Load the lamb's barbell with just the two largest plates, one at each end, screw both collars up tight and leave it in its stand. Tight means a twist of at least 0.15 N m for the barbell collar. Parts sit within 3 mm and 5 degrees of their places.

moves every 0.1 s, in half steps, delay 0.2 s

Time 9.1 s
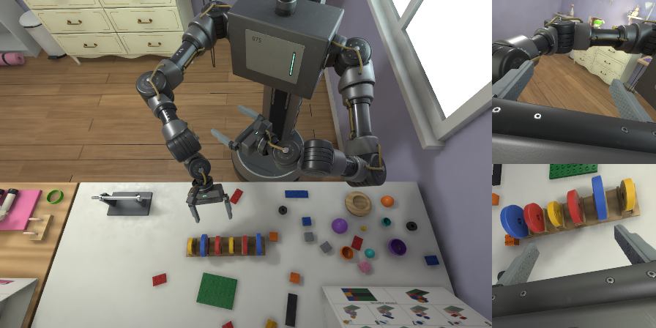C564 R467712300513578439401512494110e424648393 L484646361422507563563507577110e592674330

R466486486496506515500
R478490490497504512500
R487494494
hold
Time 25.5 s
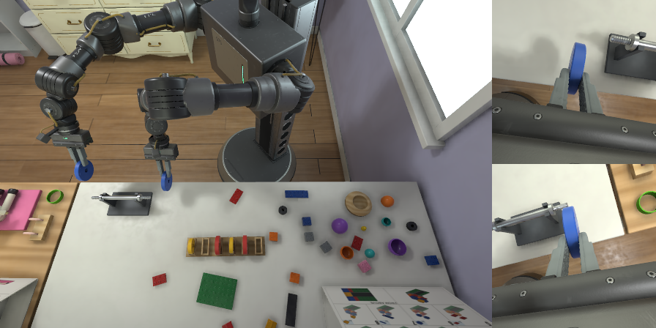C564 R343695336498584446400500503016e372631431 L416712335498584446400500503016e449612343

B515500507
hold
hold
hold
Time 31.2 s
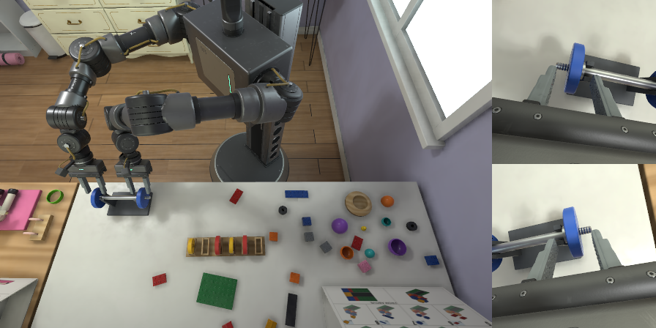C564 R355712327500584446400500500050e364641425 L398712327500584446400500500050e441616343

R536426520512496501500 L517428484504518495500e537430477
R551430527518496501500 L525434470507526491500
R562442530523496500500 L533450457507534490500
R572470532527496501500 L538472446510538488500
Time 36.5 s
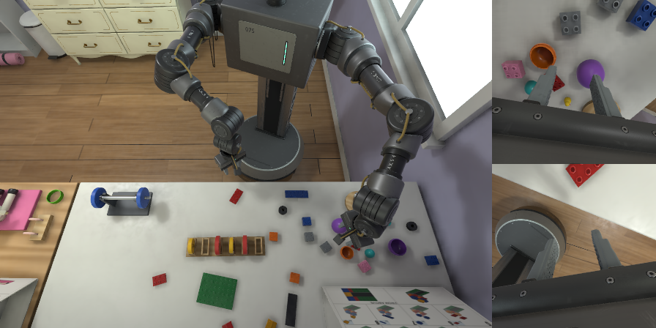C564 R485723352501600500419500442050e444632389 L588721289500600500473500596050e610631344

R505502497 B538502574
B539503574
L498498499 B538503575
B535502569
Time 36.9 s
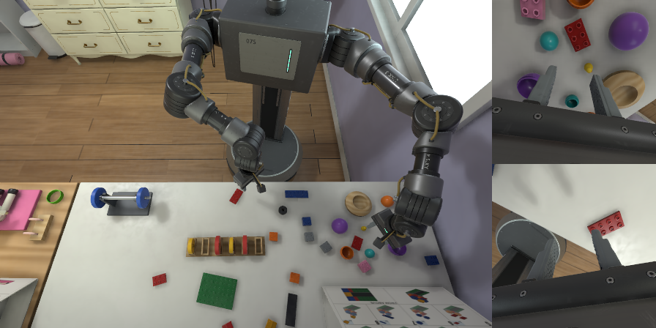C564 R509724330500600500433500425050e460632359 L624721290500600500453500588050e631631349

B531502559
R498498501 B525501548
L496498501 B517501533
B508501515
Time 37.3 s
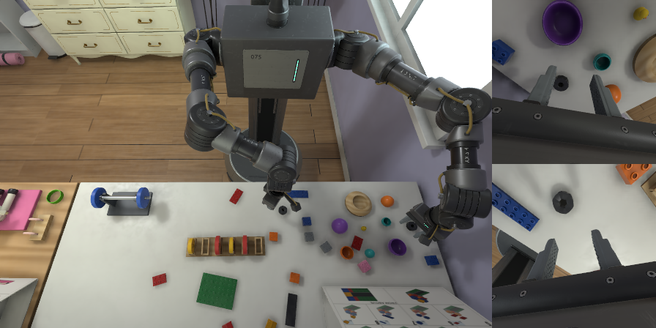C564 R529724318500600500446500416050e477632337 L649721297500600500439500579050e647631356

R495498503 L494496500
hold
R496498501500500500500
hold
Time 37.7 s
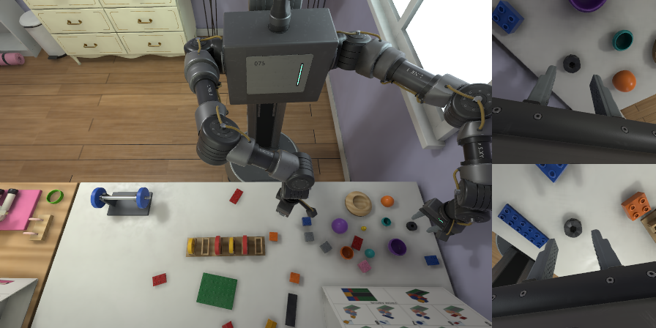C564 R535723315500600500450500414050e480632333 L655721299500600500436500577050e650631357

hold
hold
hold
hold
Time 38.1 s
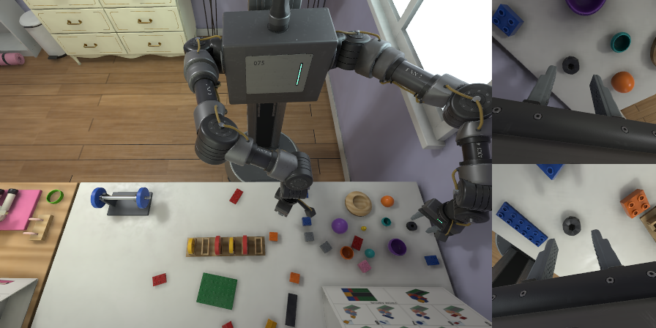C564 R534723315500600500450500414050e480632333 L655721299500600500436500577050e649631357

hold
hold
R499508502 L504508501 B500500500
R499516504 L507518504
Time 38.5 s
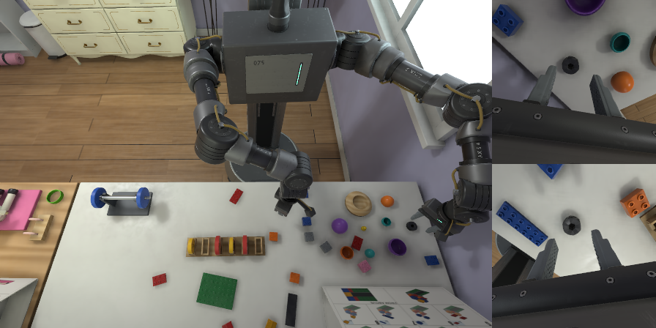C564 R534723315500600500450500414050e480632333 L655721299500600500436500577050e649631357

R501532504500498500500 L512536508
R503542505 L514548508500498500500e508538502
R501550504 L515558506e506544500
R499552504 L512558503e503546497
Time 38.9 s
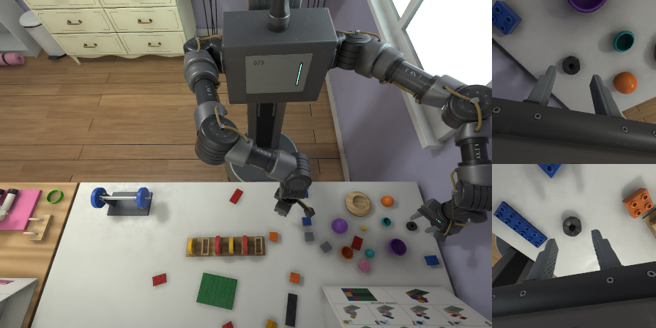C564 R534727316500600500450500413050e481635333 L656725299500600500436500577050e650635357

R499548502 L506554502
R499540502 L502544501
R500528500 L500532500
R500520500 L499522502
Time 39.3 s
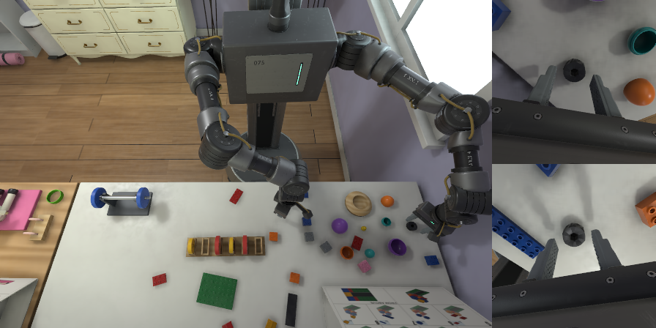C564 R534736316500600500450500413050e482642333 L658736300500600500435500576050e650643357

hold
hold
L500500500
hold
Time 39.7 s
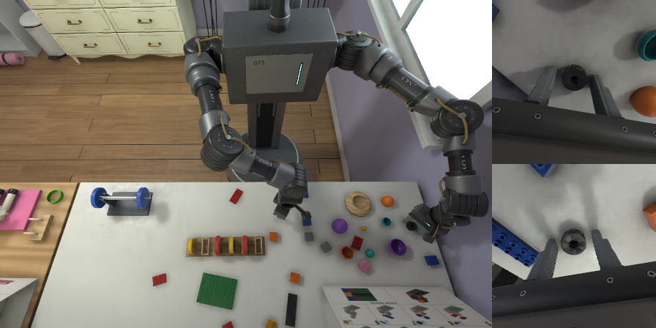C564 R534740316500600500450500413050e482643333 L658740300500600500435500576050e650644356

hold
R500500500500500500460 L500500500500500500460
R499500502500500500460 L500500500500500500460
R499500502500500500460 L498498499500500500460
R499500502500500500460 L498498499500500500460
R500500500500500500464 L500498500500500500490
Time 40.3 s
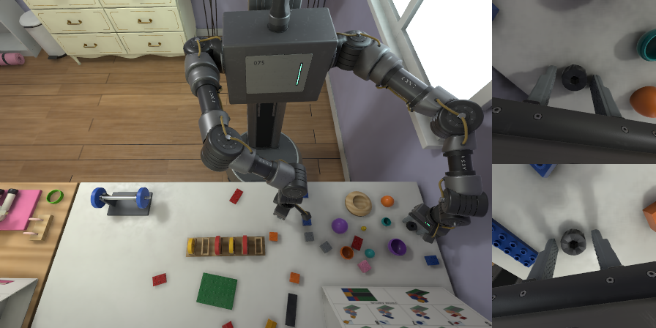C564 R534740316500600500450500413040e482643333 L658740300500600500435500576037e650645356

L500500500500500500490
R500496500 L500496500500500500490
R500488500 L500490500
R498476499 L498476501
R494462500499498498500 L491462502501500502500
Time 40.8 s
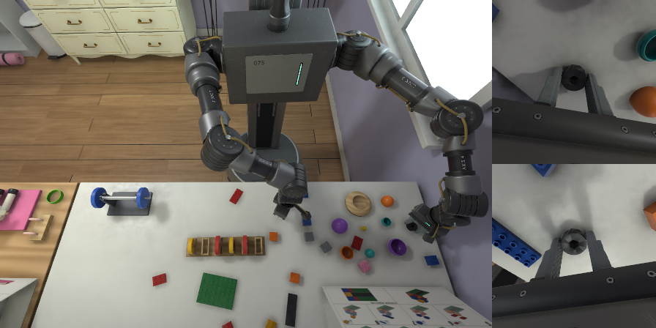C564 R534740316500600500450500413035e482643333 L658740300500600500435500576034e650644356

R484448500495496495500 L477448502503498505500
R469438500490492491500 L458440503506496510500
R451434499485488486500 L434434505510494515500
R436434499481484478500 L413436507513492520500
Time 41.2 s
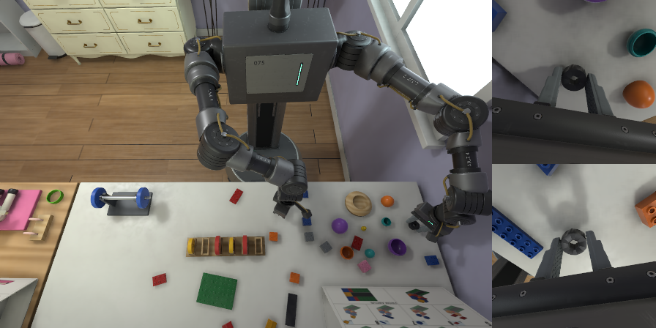C564 R532732316502600498452499412035e475637332 L656732300498600501435498576034e650639357

R426436498478482473500 L396438508516490523500
R418438498476482473500 L387440510515490527500e471466484
R417440500476480473500 L383440509517490528500e471464484
R415440499476480473500 L385442510517488528500e473464486
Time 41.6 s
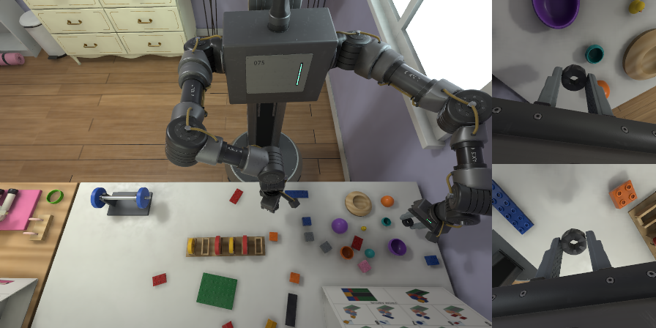C564 R521720315517598486461494408035e449629332 L639721301485598508432484571034e646633354

R415442499476480473500 L381444508517488530500e473472486
R413448499475480472500 L381448508517488530500e476476489
R411454500475480472500 L378454507517490530500
R406464501475480472500 L378462507517490530500
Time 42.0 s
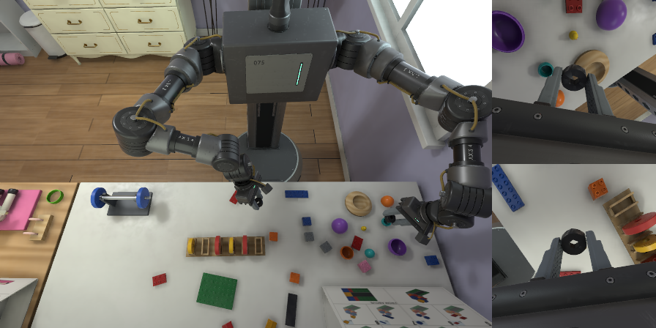C564 R505709315536590475471485406035e418628341 L618710303467593516432464564034e641627352

R404468500475480472500 L376472507515490529500
R402472502475480472500 L374478506515488529500
R401472504475480472500e381542637 L374482506517488528500
R401472504475480472500e405536633 L374484506517488528500
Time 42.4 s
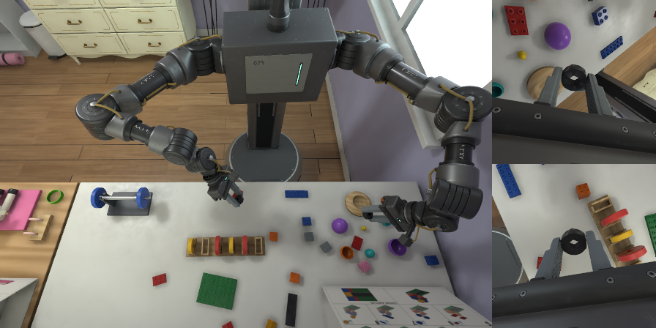C564 R487702315555577467480474406035e389637362 L595703304449583523436446555034e638630350

R401474504475480472500e423534628 L374484506517490530500
R399472503475480472500e438528618 L374484506515490529500
R401474504475480472500 L374484506515488529500
R401472504475480472500 L374484504515488529500
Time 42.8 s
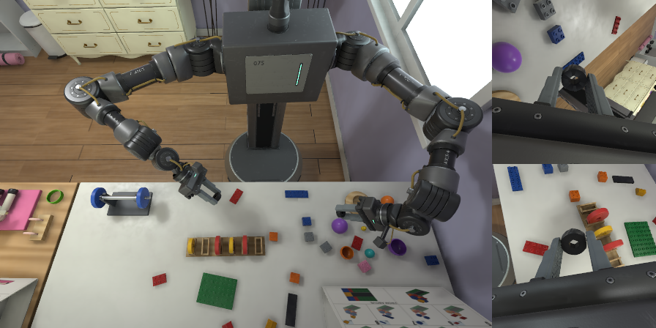C564 R466696316574557464486461409035e373643386 L568700305432568527445428543034e635638347

R401474506475480472500 L374484504515488529500
R399474505475480472500 L375486502517488530500
R399476505475480472500 L377490503517488530500
R398478507475480472500 L377498503517488530500
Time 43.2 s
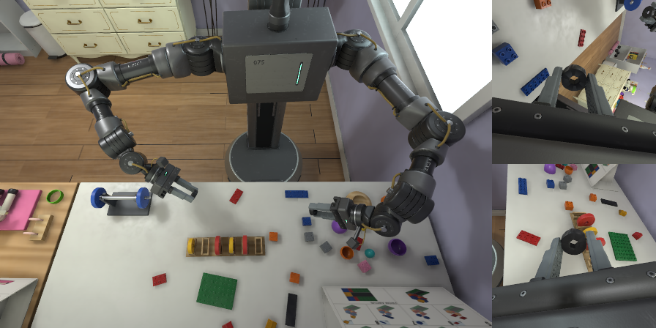C564 R450691316585539466489450414035e368646401 L547697305421554528455417533034e630650344

R398478507476480473500 L379510504515488527500
R400478508476480473500 L379520502515488527500
R407480507476480475500 L381526502515488529500
R419482507479482478500 L384530501515488529500
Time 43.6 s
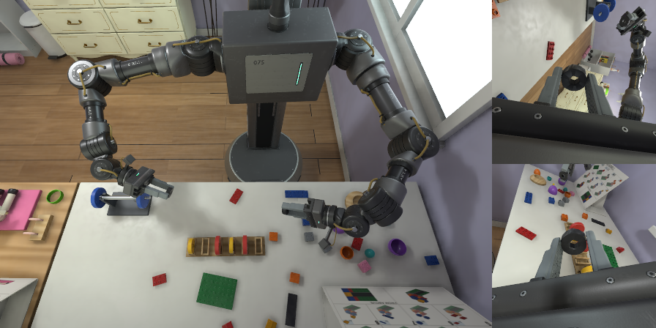C564 R430687317594518473489438422035e367648403 L524697306411536527468407521034e620665343

R438486506484486483500 L383532503515486527500
R460492503491490487500 L385532501515486527500
R479496502 L392532501516488525500
R494498500497498495500 L406528501513490522500
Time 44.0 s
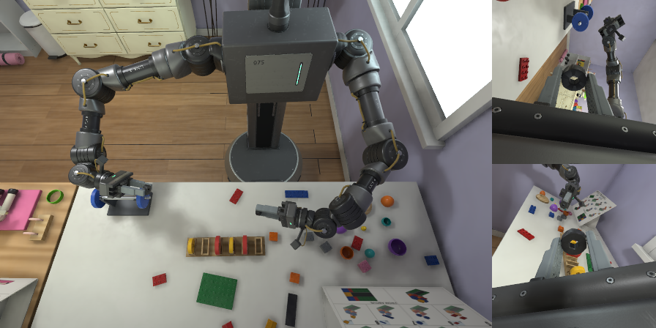C564 R414684318598502482489430430035e369655399 L499703306404515522487401508034e605680344

R500498500499500498500 L429522501510492517500
L452514501505492512500
L473508499502496507500
L490504499501498502500
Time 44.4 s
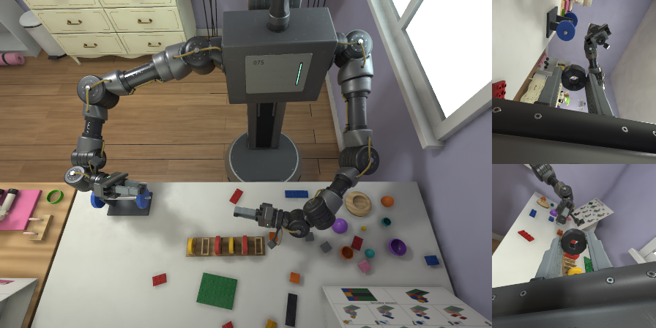C564 R413684319598500483488429430035e369658399 L485707306402501518499400501034e592688346

hold
hold
L500500500
hold
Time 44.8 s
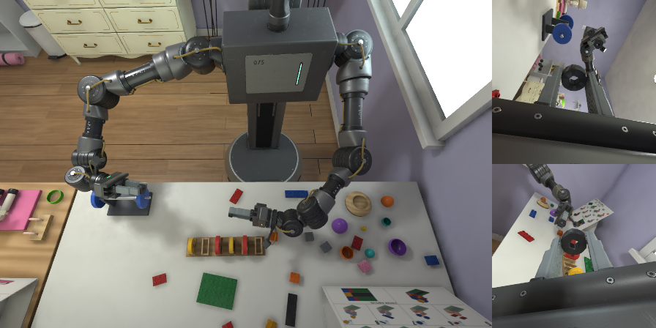C564 R414684319598500483488429430035e369658399 L483707306402500517500400500034e590689347

B499500502
B498500506
B495500513
B493500521
L504500501 B490500529
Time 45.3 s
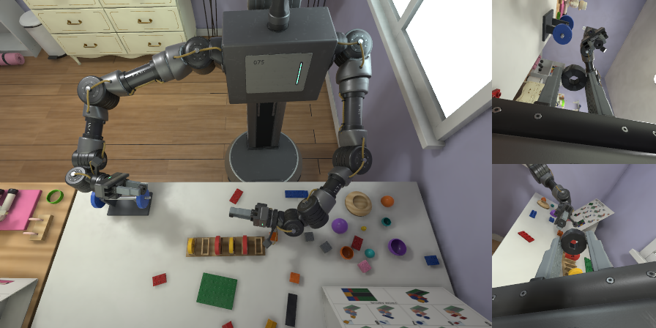C564 R416684317599500485489429430035e370658397 L486707307401500515500400500034e592689349

R504498501 B488500536
B485499543
R502498499 B483499549
B480499554
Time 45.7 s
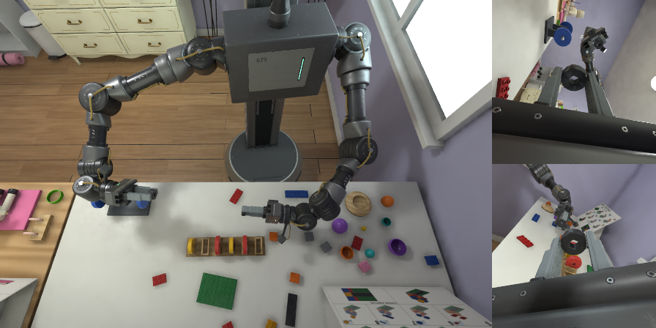C564 R428684313600500494495429429035e375658388 L499707308400500506500400500034e601689360

L502498501 B478499559
R501500502 B477499565
B475498571
R504500501 L502500501 B473498575
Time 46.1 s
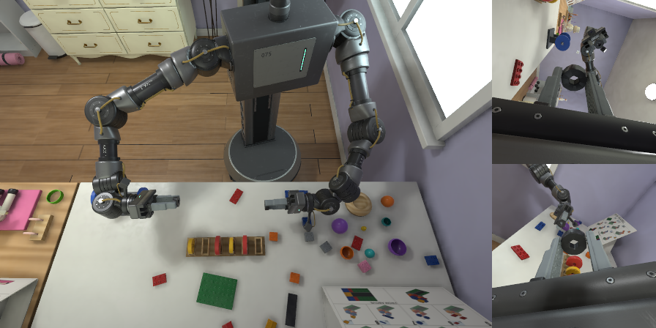C564 R450684307599500511507429430035e386658372 L521707315401500490500400500034e613689383

B471498579
B471498581
L499498502500498500500 B470498584
B469497587
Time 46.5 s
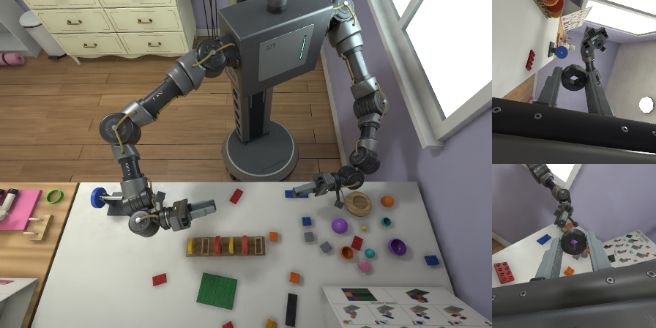C564 R481684306595500532523429433035e404658355 L548707329405500468500400500034e623689415

B468497589
R501498502 L501498502 B468497589
B468497588
B468497588
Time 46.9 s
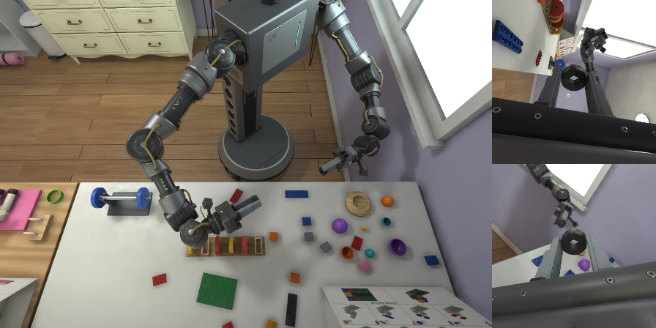C564 R516684312584500555539429441035e428658340 L575707351417500444500400500034e625689455

B468497587
L500500500 B469497586
B470497585
B471497580
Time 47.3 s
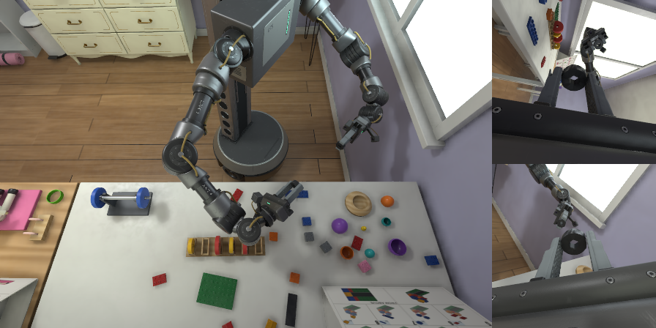C564 R548684328567500574553429453035e456658332 L595707380434500425500400500034e617689493

B472498576
B473498573
B474498571
B476498567
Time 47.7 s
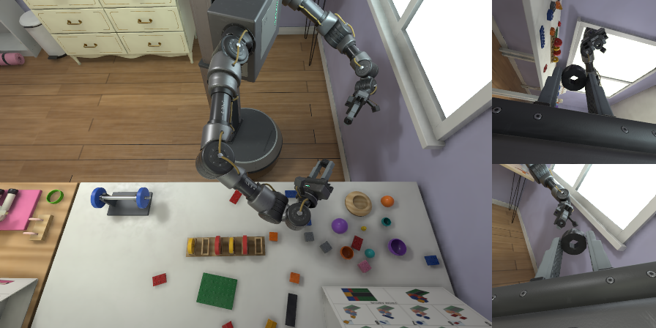C564 R571684347549500587562429465035e481658332 L606707409452500412500400500034e602689524

R500500500 L500500500 B478498560
R499500498 B481498554
B482498549
B485499543
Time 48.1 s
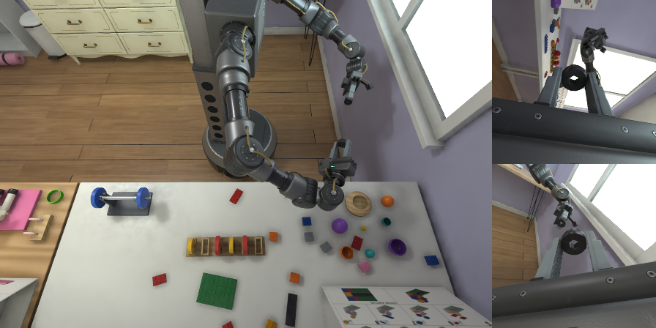C564 R587684367532500595567429477035e501658335 L610707434469500405500400500034e586689546

L498500499 B487499535
R499500498 B490499529
L501500498500502500500 B492499524
L501498498 B495499517
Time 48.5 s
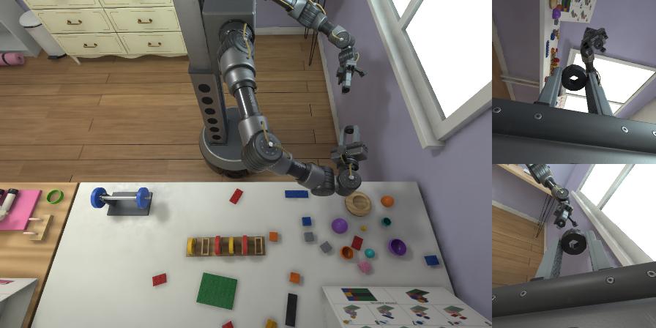C564 R595684380521500598569429485035e512658339 L609707449480500402500400500034e574689558

R498500499 L501500498 B497499509
B496499501
B489499494
R498498499 B477499485
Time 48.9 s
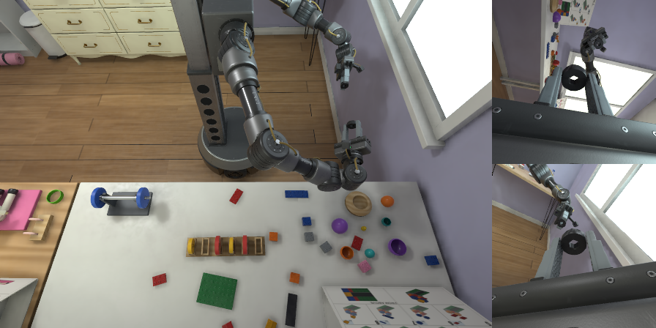C564 R596684383519500598570429487035e514658340 L609707452481500402500400500034e570689560

B465500475
R490494497 L492494498 B454501463
B446502457
L497498497 B438503453
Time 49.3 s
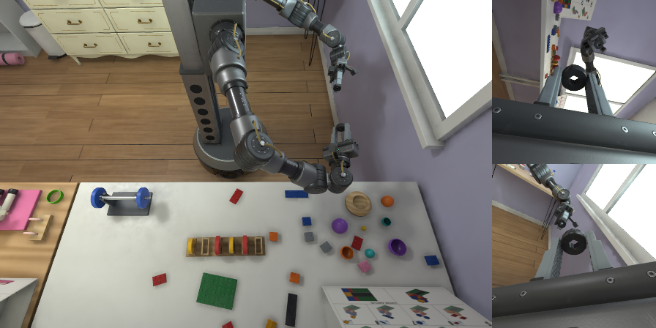C564 R573684375525500597569429483035e494658338 L591708444475500403500400500034e560689555

B434503452
B431504452
B431504452
B433504454
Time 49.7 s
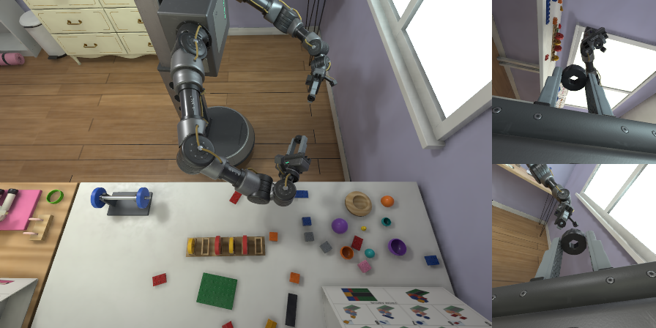C564 R535684365535500594566429475035e448658337 L560707431465500406500400500034e540689544

B436504458
B442503462
B451503469
B460502476
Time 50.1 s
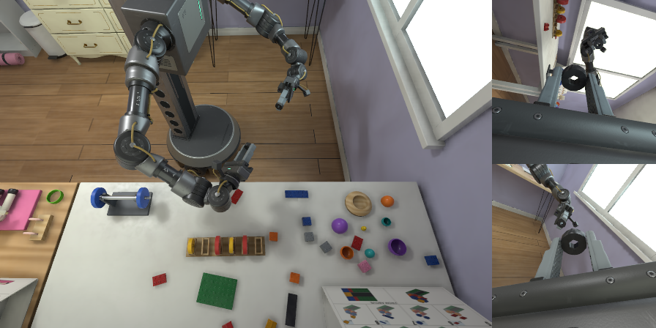C564 R488683359548500588562429466035e402658342 L521707421452500412500400500034e520689536

L504502501 B472502484
R508502502 L506504502 B483501492
L506502502 B495501497
L506502502 B503501494
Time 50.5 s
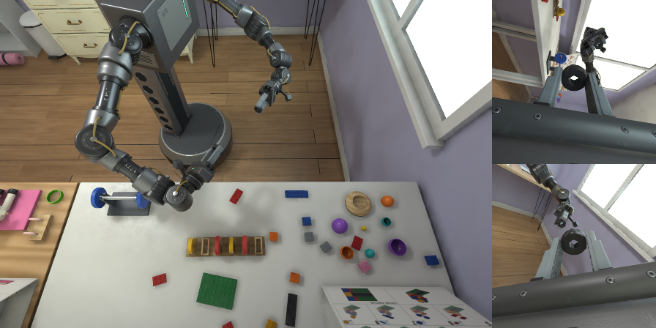C564 R471683358552500586560429463035e381658346 L508707419448500414500400500034e509689533

R506502500 B508501483
B511501471
R495500496 L495498496 B515501460
B519500451
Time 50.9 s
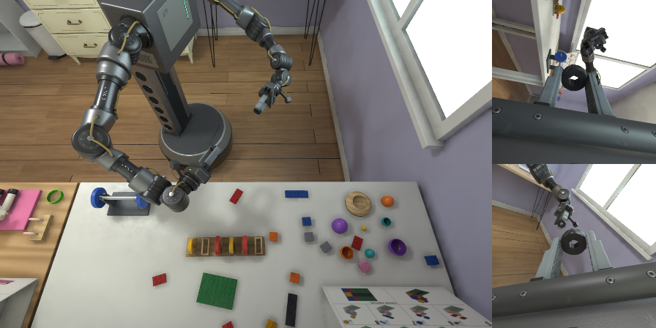C564 R469683355555500584559429461035e378658346 L508707414445500416500400500034e512689528

B522500442
L501502498 B525500435
R498500499 B527499428
R496500499 B530499420
